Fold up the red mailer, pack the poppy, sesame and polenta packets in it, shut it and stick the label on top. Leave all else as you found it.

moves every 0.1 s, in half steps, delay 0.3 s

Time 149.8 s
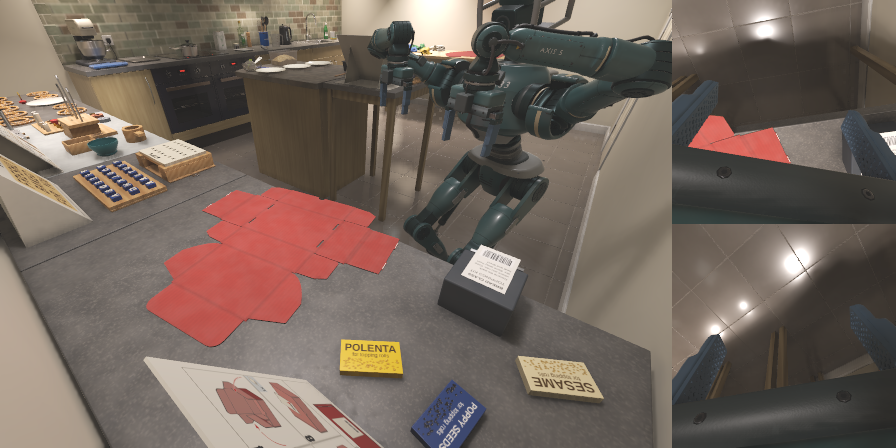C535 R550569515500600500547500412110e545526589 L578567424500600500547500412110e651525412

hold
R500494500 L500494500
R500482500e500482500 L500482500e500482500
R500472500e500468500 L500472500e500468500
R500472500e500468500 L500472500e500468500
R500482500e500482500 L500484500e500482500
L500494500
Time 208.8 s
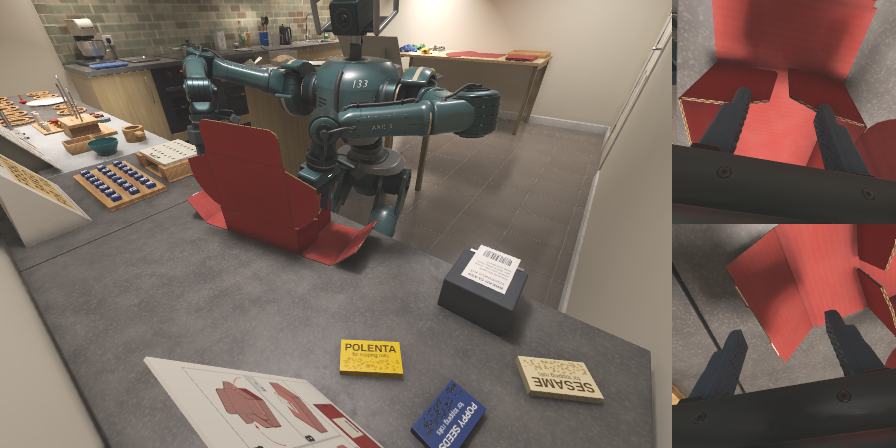C535 R410598448497598482585493448069e389536528 L489600402487599507450499413057e570542405

R539494478
R533484480500500500474
R523488487
R512492493500500500478
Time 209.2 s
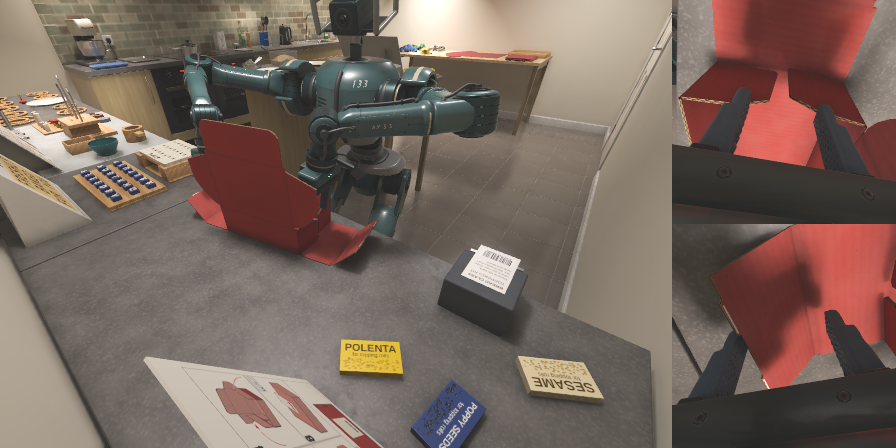C535 R414609445496598482588495453063e390537522 L489600402487599507450499413057e570542405

hold
hold
hold
R500502498500500500485
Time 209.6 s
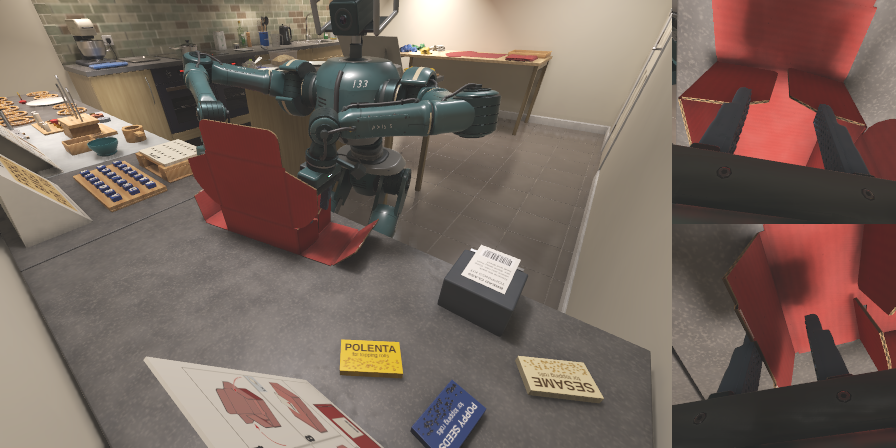C535 R418607442496598483588495453033e391536519 L489600402487599507450499413057e570542405

R496502500
R494504502500500500481
R494504502
hold
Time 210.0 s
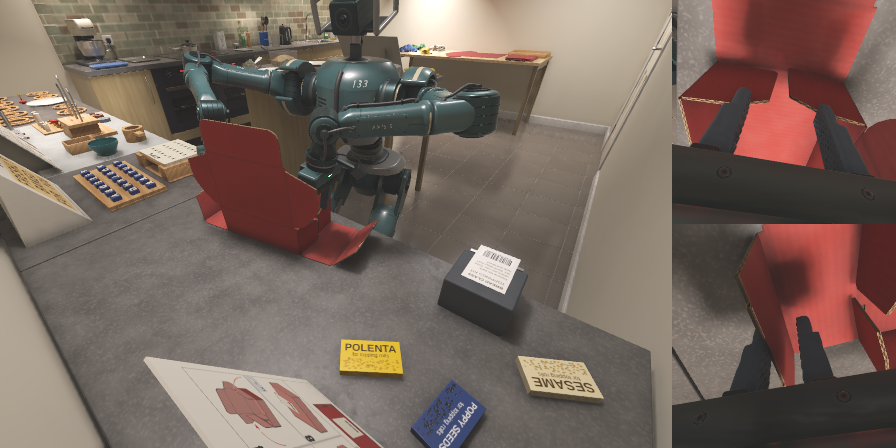C535 R418607442496598482588495453014e391536519 L489600402487599507450499413057e570542405

hold
hold
hold
hold
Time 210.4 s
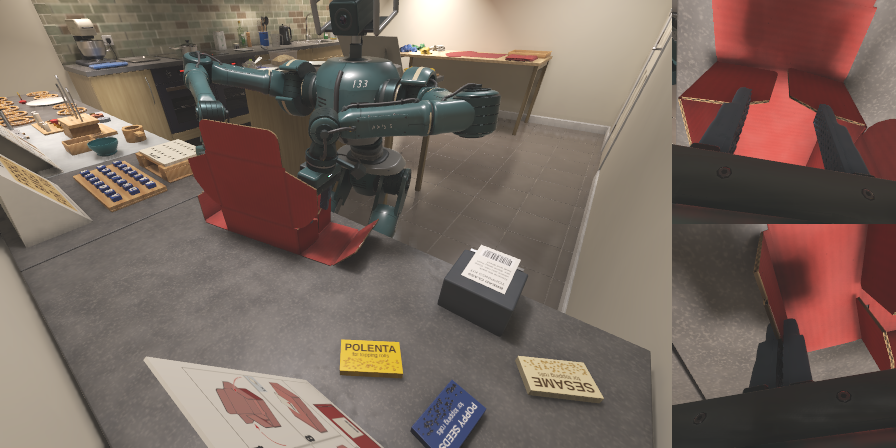C535 R417607443496598482589495454002e390536520 L489600402487599507450499413057e570542405

hold
R500502498
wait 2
R504478496
R510454492
R517444487
R525448485500502500500e515468483
R533452480502502502500
R537458476504502506500 L502514498
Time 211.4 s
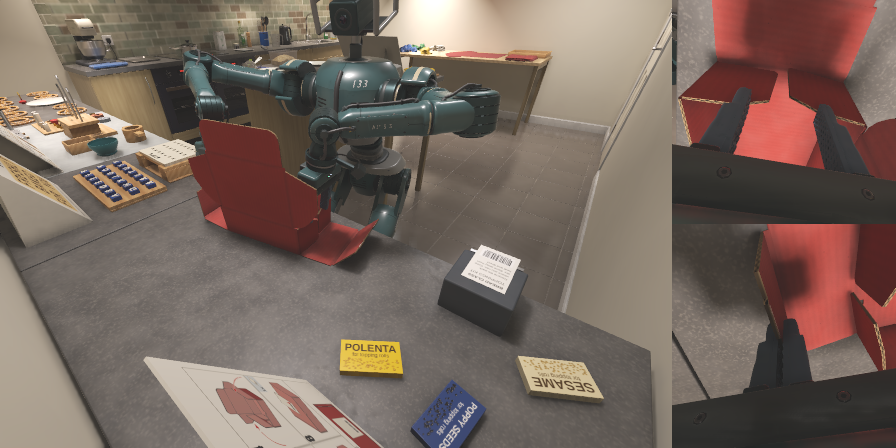C535 R418601442495598483589496454002e391533519 L489600402487599507450499413057e570542405

R541466474504502510500
R543472474507502514500
R547478472509502516500
R549484472511502518500
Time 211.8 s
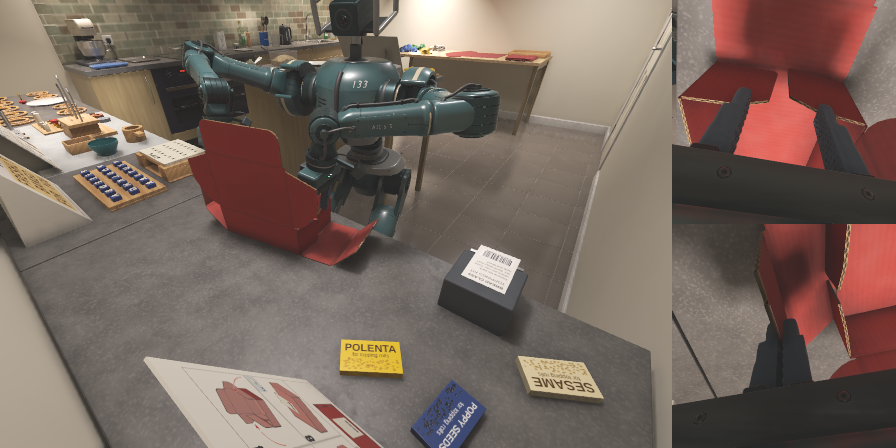C535 R425591439490598485589502454002e396526512 L489600402487599507450499413057e570542405

R549492470511502520500
R547496472511502520500
R533500478513502523500e563480439
R519504485515504527500 L500514500500502498500
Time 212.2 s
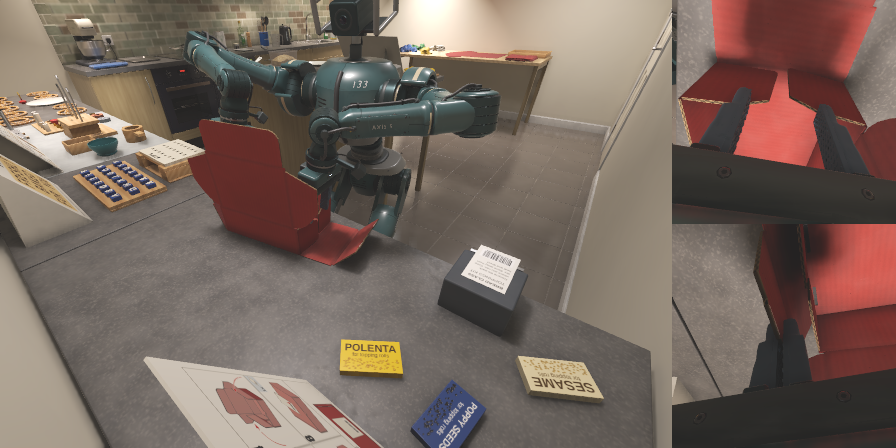C535 R433587435479597491588515454002e404521501 L489600402487599507450499413057e570542405

R514506489515504527500
R514508489515504525513
R513512487
R511516485502502500525
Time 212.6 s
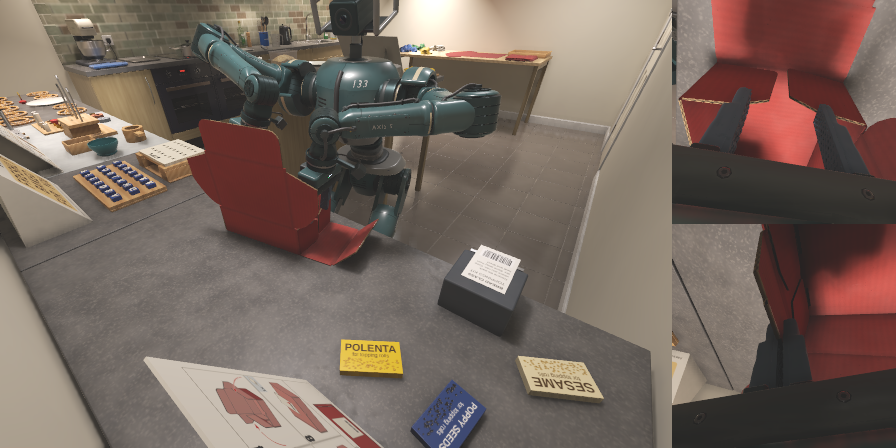C535 R441587431461592500583535457002e417517488 L489600402487599507450499413057e570542405

R509518488498502494500
R511516485494500490522
R519516483487500475500
R523518485478500459510
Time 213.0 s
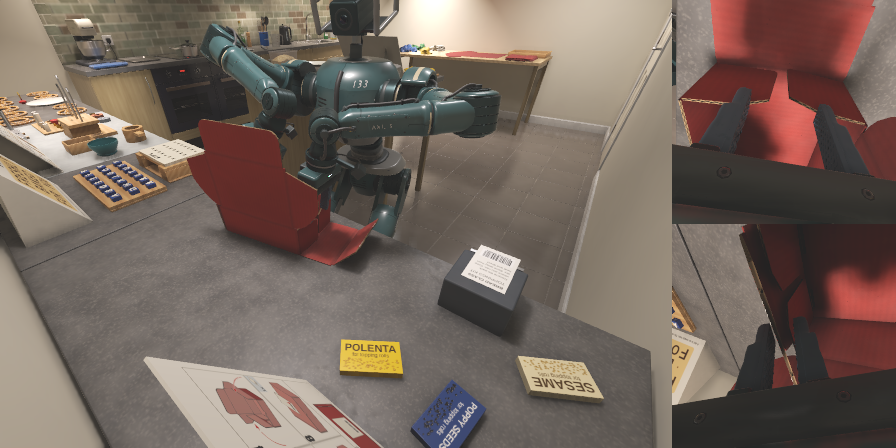C535 R443590428451587506578547459027e425519480 L489600402487599506450499414057e570542405

R521516487474500451500
R520516489474500451500
R518524489476500453500e436536547
R516536491478500457491e446538543
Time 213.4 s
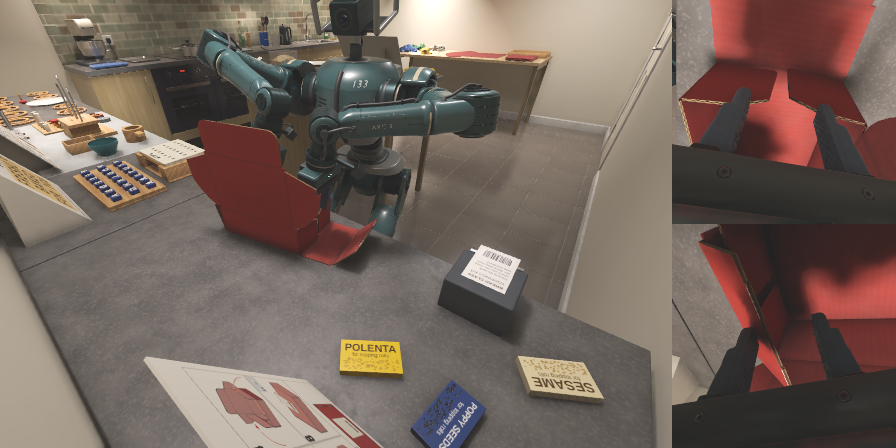C535 R447592425467594498584529455049e419521483 L489600402487599507450499414057e570542405

R508542496485498471500e461538528
R500542500493498486482
R494538502500500496500
R488532505502500500484
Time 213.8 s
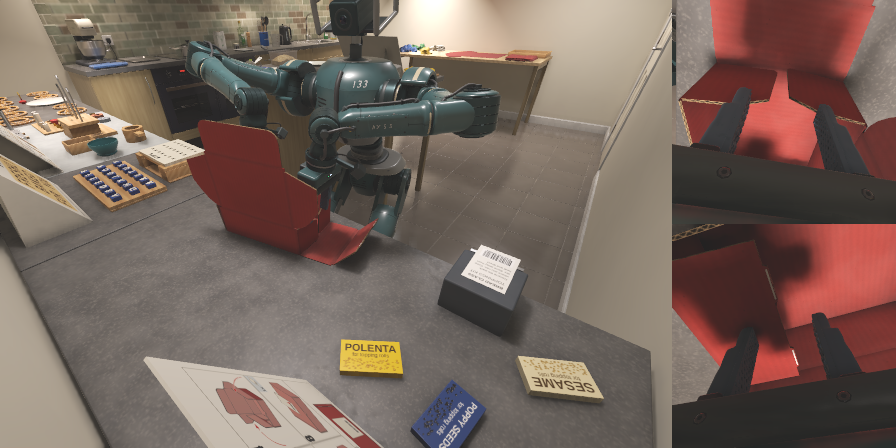C535 R451598423503598478587487453041e404530494 L489600402487599506449499414057e570542405

R486530507502500504500
R486532507504500506481
R484538507507500512500
R482542509511500518500
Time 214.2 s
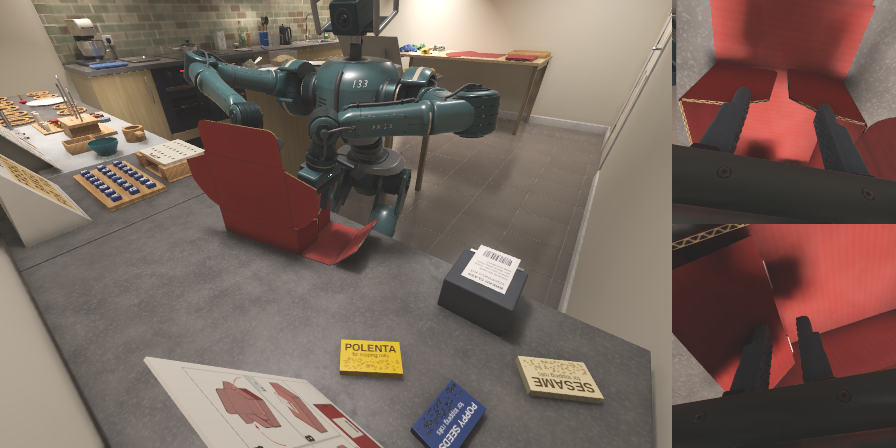C535 R450605424506597477587484454015e402534495 L489600402487599506449499414057e570542405

R481538513517500515500
R481532515520500509500
R485528513516500499500
R489530513512500495500
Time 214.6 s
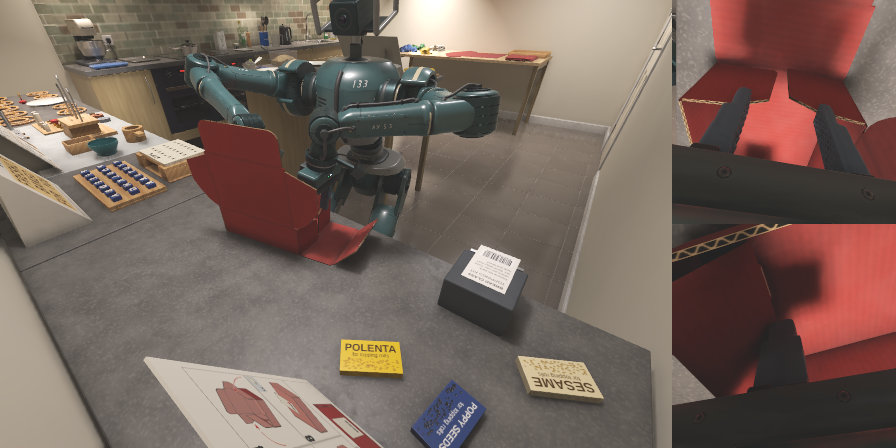C535 R446613426496599483588496453000e404536491 L489600402487599506449499414057e570542405

R492528508
R496522504
R498514500
hold
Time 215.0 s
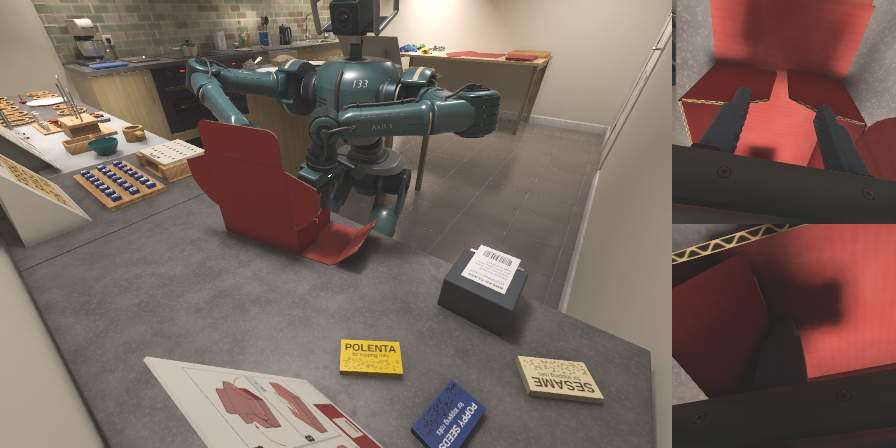C535 R444618428496600493588500453000e404538490 L489600402487599506450499414057e570542405

hold
L498484500502496498500
L500458500502488498505
L514452495498470500500
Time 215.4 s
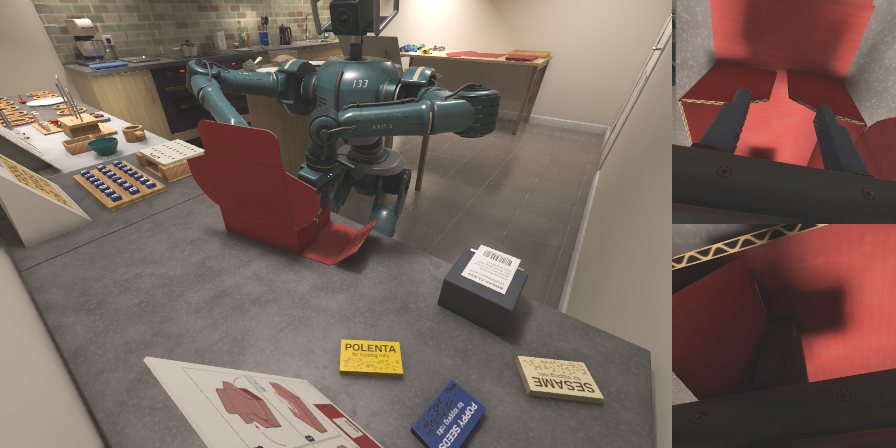C535 R444619429496600493588500453000e404539490 L489600402487599506450499414057e570542405

L534466488494452502506
L543476486494442504500
L543482486496442504500e551484514
L541488484498442502500e545486514
